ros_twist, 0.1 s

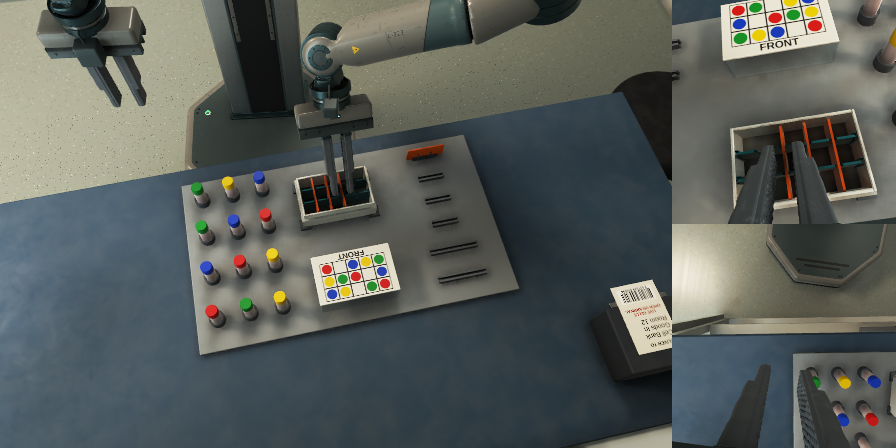R 464 -148 1053, -1 0 -100, 2 100 0, 28. L 543 191 858, 50 7 -86, 13 -99 -1, 17. Base. Camera 1053 152 1791, -42 2 -91, 6 100 0

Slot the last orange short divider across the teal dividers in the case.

right_twist: {linear: {x: 0.021, y: 0.022, z: -0.051}, angular: {x: 0.26, y: 0.20, z: -0.68}}
right_gripper: {position: 0.028}
left_twist: {linear: {x: -0.026, y: 0.043, z: 0.072}, angular: {x: 0.00, y: 0.00, z: -0.62}}
left_gripper: {position: 0.017}
cmd_vel: {linear: {x: 0.000, y: 0.000}, angular: {z: 0.00}}
